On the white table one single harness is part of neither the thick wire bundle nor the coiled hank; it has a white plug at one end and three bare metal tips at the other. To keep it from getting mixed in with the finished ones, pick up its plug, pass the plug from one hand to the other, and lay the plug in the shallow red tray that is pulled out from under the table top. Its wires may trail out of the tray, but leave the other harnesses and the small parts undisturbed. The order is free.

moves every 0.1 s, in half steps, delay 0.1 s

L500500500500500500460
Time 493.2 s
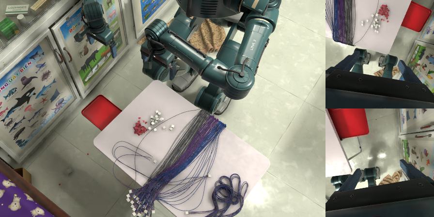C562 R433793476500600501419499559110e414746548 L490775438500600500419500559110e550727393

L503502495500502500460
L509506483500504500460
L519512467500508500460
L530518448498514501460
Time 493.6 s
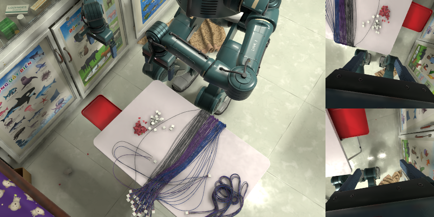C562 R433793476500600501419500559110e414746548 L491776435500600500421500561083e552728393

L538526432500520503460
L544530421500524503460
L548532416498526501467
L548532416497528502500
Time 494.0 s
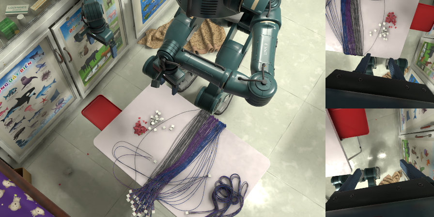C562 R433793476500600501419500559110e414746548 L499782420498600500431499573047e567731389

L548532416497530502500
L546534417498532504500e574504503
L545534415500532503500e568498505
L545536415498532501500
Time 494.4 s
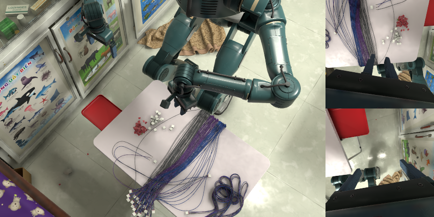C562 R433793476500600501419500559110e414746548 L511790399496600499453499588028e588733388

L545538418497532502500
L547540418497532502500
L547540418497532502500
L544542421498530504500
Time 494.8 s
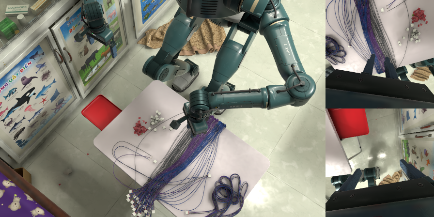C562 R433793476500600501419500559110e414746548 L521799381494600499475499597028e599735391

L544544421500528503500
L543548422498528501500
L541554426497526502500
L539558430497522502500
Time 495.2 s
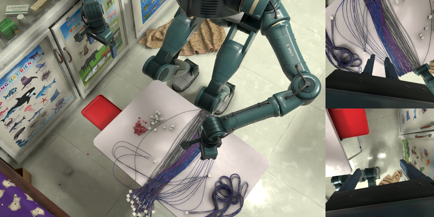C562 R433793476500600501419500559110e414746548 L529808365492600501493499600028e602737392

L532558444498514501500e493512501
L522556460
L511544476
L505532491
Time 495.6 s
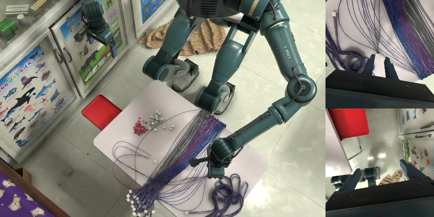C562 R433793476500600501419500559110e414746548 L535822354491600501502499600028e600741392

L500516497
hold
hold
L500502500500500500493
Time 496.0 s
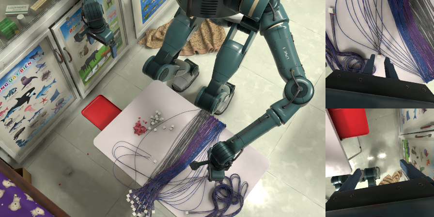C562 R433793476500600501419500559110e414746548 L535824354491600501502500600028e599742392

L496504498500498500500
L490510500500496500500
L489516499500496500500
L489522499500496500500
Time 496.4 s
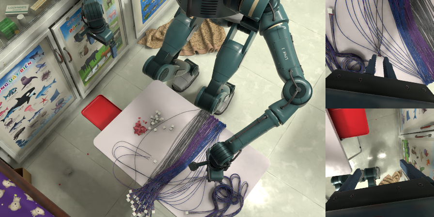C562 R433793476500600501419500559110e414746548 L534825354491600500500500600021e598743392

L492518499
L497512500
L500506500
hold
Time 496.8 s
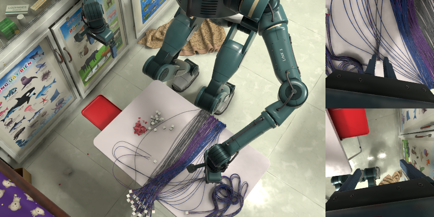C562 R433793476500600501419500559110e414746548 L533829353491600500499500600021e596745392

hold
hold
hold
hold
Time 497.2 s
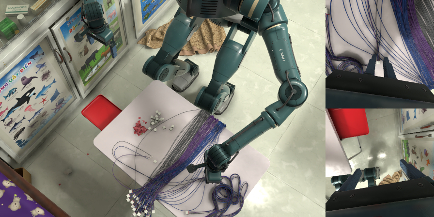C562 R433793476500600501419500559110e414746548 L533829353491600500499500600021e596745392

L500500500500498500496
hold
hold
L500500500500502500496
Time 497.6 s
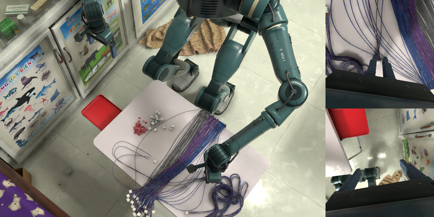C562 R433793476500600501419500559110e414746548 L533829353491600500498500600017e596745392

hold
L500500500500500500497
hold
L500500500500500500497
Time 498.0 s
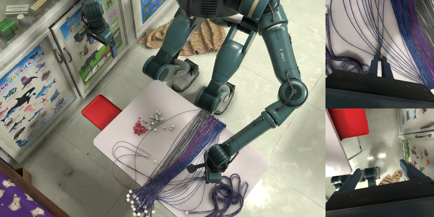C562 R433793476500600501419500559110e414746548 L533829353491600500498500600011e596745392

hold
hold
hold
hold
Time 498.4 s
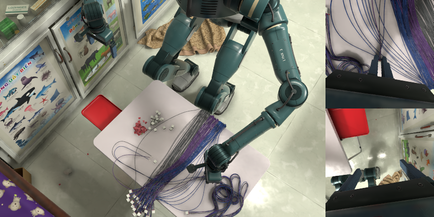C562 R433793476500600501419500559110e414746548 L533829353491600500499500600011e596745392

R503492495498500497460 L500488500
R508480488495500494460 L498472501
R514464476490500488460 L497446502
R519450467485500478460 L497426505
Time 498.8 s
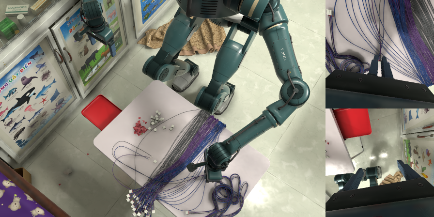C562 R434790474504600498419504559092e414746547 L533825354491600500499500600011e597744392

R524438460482500474460 L493412511508496504500
R529436456479500471461 L487406516519492508500e509466495
R531438455478500469500 L485408520527488512500e503470495
R530440458478500469500 L482412522530486515500e507478499
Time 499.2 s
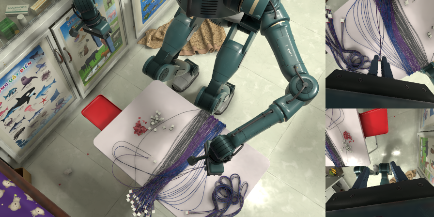C562 R440775464526595482423532556052e413744544 L530803357486598511493488599011e601736391

R532442459478500472500 L482416525531486516500e503482498
R530444461478500472500 L480420526532488515500
R528448462479500471500 L478422527532488515500
R528450462479500471500 L476426527532486515500
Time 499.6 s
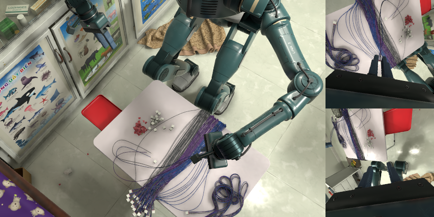C562 R446764456543585469432553550040e413745543 L527787362474592529487467593011e601733391

R530452461479500471500 L477428529532486515500
R531452462479500471500 L475430530531486513500
R531454465480500472500 L474432531531486513500
R531456465479500473500 L472434532531486516500
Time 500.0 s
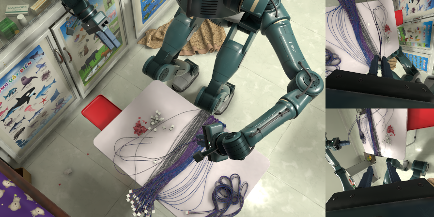C562 R454752447562565456448576539040e413749538 L521769369459578548481441579011e601731391

R530456463479500473500 L472436532531486516500e506494501
R531456465482500474500 L472436535532486515500
R532460464482500474500 L469438535532486515500
R534460463482500474500 L468440536531486516500
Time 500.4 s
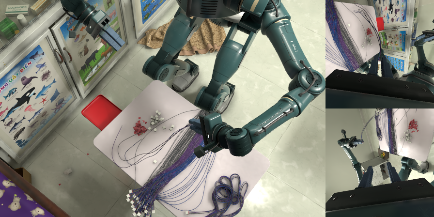C562 R460743439573544448464590526040e415754533 L514755377445559559481422560011e603731391

R536462461482502474500 L466440540531486516500
R537464463481502477500 L466440540532486515500
R540466463481500477500 L463442543532488515500
R541466462483500475500e520528464 L459444545531486516500
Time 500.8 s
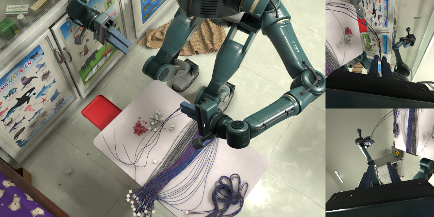C562 R467735432578525443479597515040e418759528 L508744384435540564485410541011e604732392

R544470459483500475500e523528461 L456448551531486516500e508524507
R546472458483500478500 L456452553530486515500e499538506
R547480460488500484500 L454460555528488513500e495546507
R547484463491500489500 L454464555528488513500e491546507
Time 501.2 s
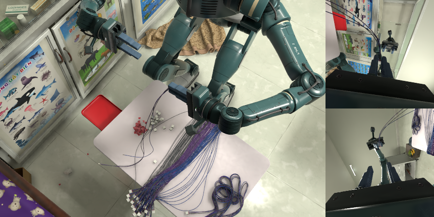C562 R479729422581503442497600502040e424767516 L496732397424515563493401516011e605740394

R542488466 L458474549523490513500e488544507
R537496473 L466484540517492509500e485540507
R526500482 L476492527512494506500e487530506
R514498489 L484496518507496505500e491520505
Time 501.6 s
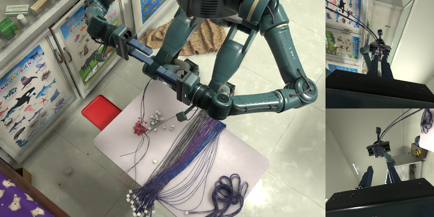C562 R487727416581500442500600500040e427767509 L489727406419501559499400501010e602748395

R506500495 L492498509e496508501
Le497504500
hold
hold
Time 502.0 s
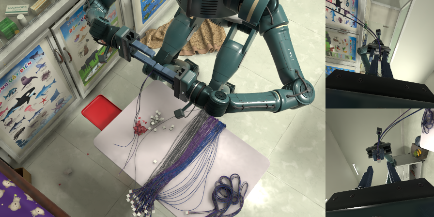C562 R487727415581500441500600500040e427767508 L488727408419500559500400500010e602750395

hold
hold
R500500500
hold
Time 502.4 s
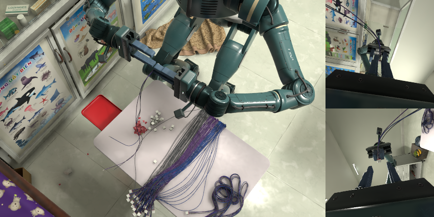C562 R487727415581500441500600500040e427767508 L488727407419500559500400500010e602750395

hold
hold
hold
hold
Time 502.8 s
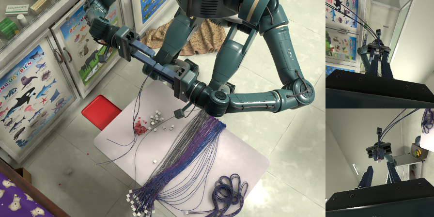C562 R487727415581500441500600500040e427767508 L488727407419500559500400500010e602750395

hold
hold
hold
hold
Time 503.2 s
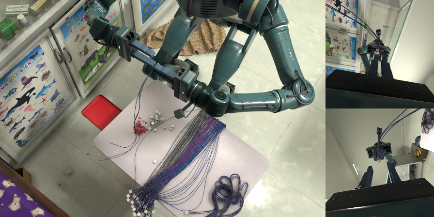C562 R487727415581500441500600500040e427767508 L488727407419500559500400500010e602750395

hold
hold
hold
hold
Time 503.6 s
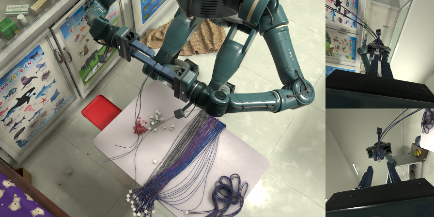C562 R487727415581500441500600500040e427767508 L488727407419500559500400500010e602750395

hold
hold
hold
hold
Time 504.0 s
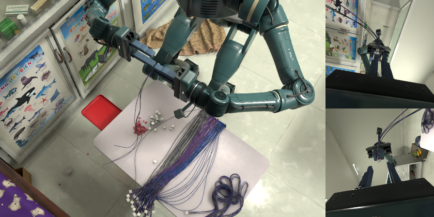C562 R487727415581500441500600500040e427767508 L488727407419500559500400500010e602750395

hold
hold
hold
hold
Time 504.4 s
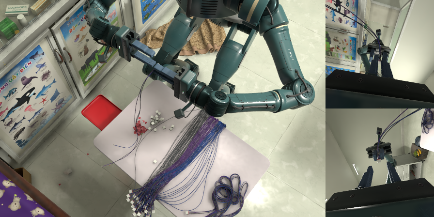C562 R487727415581500441500600500040e427767508 L488727407419500559500400500010e602750395

hold
hold
hold
hold
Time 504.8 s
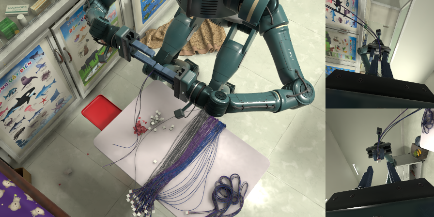C562 R487727415581500441500600500040e427767508 L488727407419500559500400500010e602750395

hold
R506500495500500500482
R512500490
R517502486
R519502485
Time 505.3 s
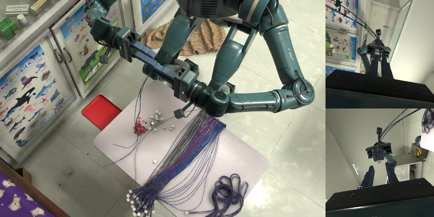C562 R489727414581500442500600500023e428767506 L488727407419500559500400500010e602750395

R518500488
R512500493
R505500496
hold
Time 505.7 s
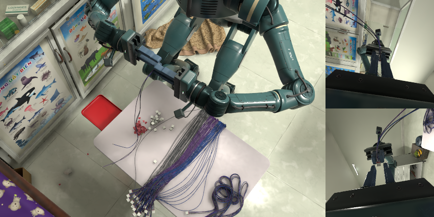C562 R492728411581500441500600500022e429767504 L488727408419500559500400500010e602750395

hold
hold
R500500500500500500496
hold
R500500500500500500496
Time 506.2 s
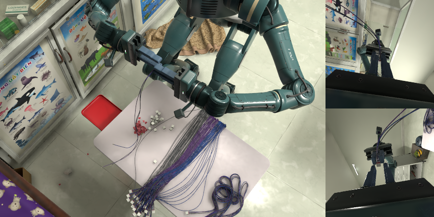C562 R492728411581500441500600500018e429767504 L488727407419500559500400500010e602750395

hold
R500500500500500500496
hold
R500500500502500499497
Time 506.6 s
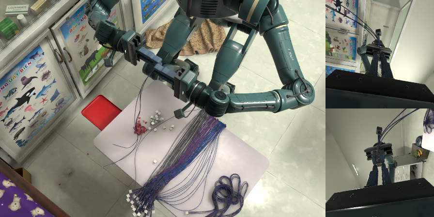C562 R492727411581500441500600500011e429767504 L488727407419500559500400500010e602750395

hold
hold
hold
hold
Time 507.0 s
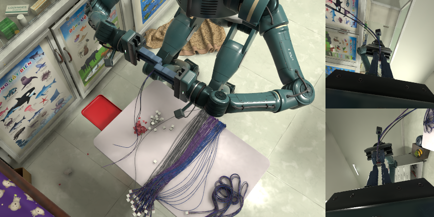C562 R492727411581500441500600500011e429767504 L488727407419500559500400500010e602750395

hold
hold
hold
hold
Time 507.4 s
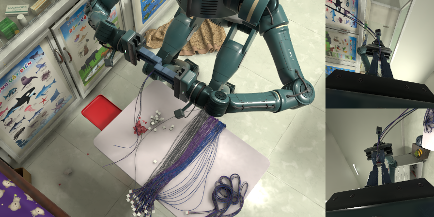C562 R492727411581500441500600500011e429767504 L488727407419500559500400500010e602750395

hold
L500500500500500500516
hold
hold
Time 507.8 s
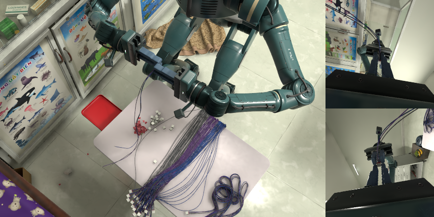C562 R492727411581500441500600500011e429767504 L488727407419500559500400500017e602750395

hold
hold
hold
R500500500499498506500 L506500498
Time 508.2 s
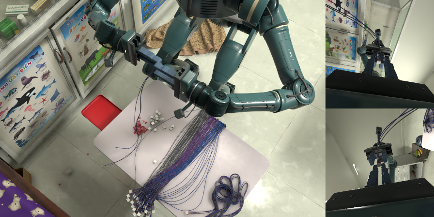C562 R492727411581500441500600500011e429767504 L488727407419500559500400500026e602750395

R498500501502496512500 L515500490e507508505
R497502500503492520500 L534500475e514518512
R493504498505488529500 L551500462e521522517
R492504499509486534500 L565500453e526522520
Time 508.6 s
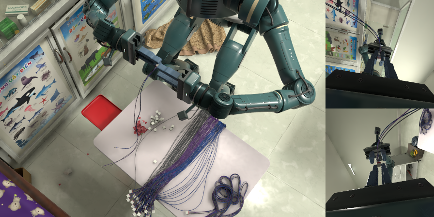C562 R492728411583508444492600501011e427763502 L492727405419500559500400500026e604752397

R487504500507486535500 L572500450e528514519
R487506500507486535500 L574500448e524512517
R489506499507486535500 L570500449e516512513
R488506497507486535500 L562500456e510512510
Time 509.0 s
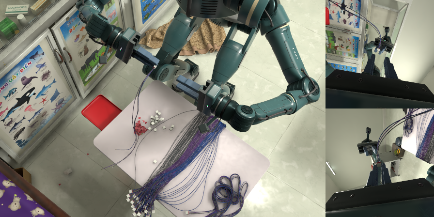C562 R489729411583532454466594505011e424751496 L507727394419500558500400500026e610755401

R486504498507486535500 L549500466
R487504500507486535500 L531500478
R487504500507486535500 L515500490
R486506498507486535500 L505500496
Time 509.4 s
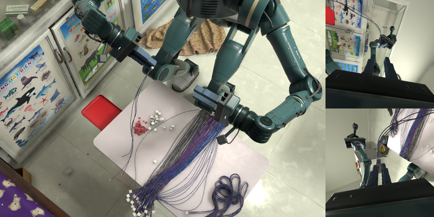C562 R486730411574558467440580504011e425737487 L518727386419500558500400500026e612756402

R486506498507486535500
R487504500507486535500
R487504500507486535500
R486506501507486535500 L500500500
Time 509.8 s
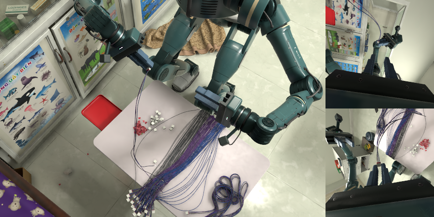C562 R483731411559578478421561501011e428726481 L518727386419500559500400500026e612756402

R486504501507486535500
R484504500506486536500
R483504501506486536500
R476508502507486535500e518446491
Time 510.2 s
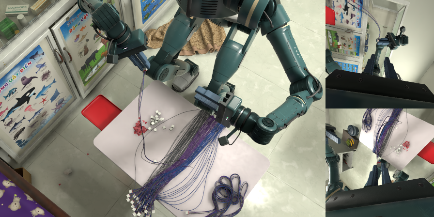C562 R480732411541590487409541495011e432719478 L518727385419500559500400500026e612756402

R464512503507486535500e511436501
R449514510507486535500e503448510
R438518519506488533500e494460518
R430526531505490529500e476472534
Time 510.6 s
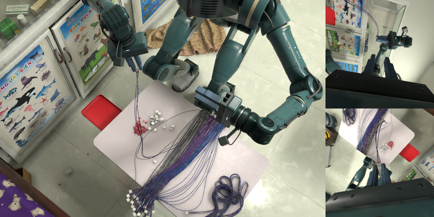C562 R470735412514599497402513485011e434705479 L518727385419500559500400500026e612756402

R426532542505490522500e463480547
R424540546502494512500e454494557
R425548544501496504500e451514560
R428558542501496502500e452530559
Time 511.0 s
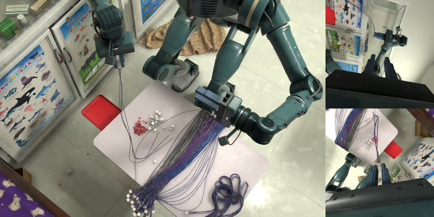C562 R456742420501600500402501480011e427703487 L518727385419500559500400500026e612756402

R433566538500496500500e459536551
R438572537500496500500
R441576535500494500500
R447582530500494500500
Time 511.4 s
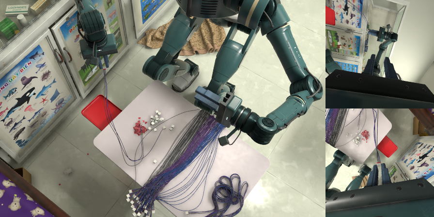C562 R440758430500600500403500476011e416713502 L518727385419500559500400500026e612756402

R453586527501494502500
R458588524501494502500
R462590520500494500500
R468594518500494500500
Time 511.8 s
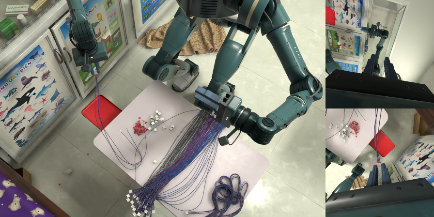C562 R431774435500600500404500472011e413720508 L518727386419500559500400500026e612756402

R473596517500494500500
R476600514498496501500
R480600511498496501500
R485600507500494500500
